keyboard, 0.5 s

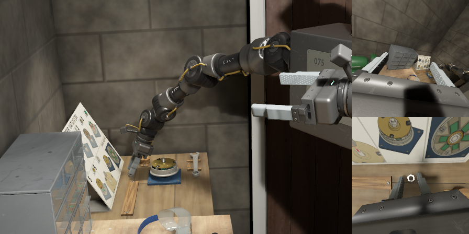R -216 834 1960, -44 90 -9, -19 0 98, 34. L 155 269 932, -83 7 56, 53 -22 82, 110. Base. Camera 865, -2 31 95, 100 6 0

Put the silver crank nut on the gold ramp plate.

R> a2 f11
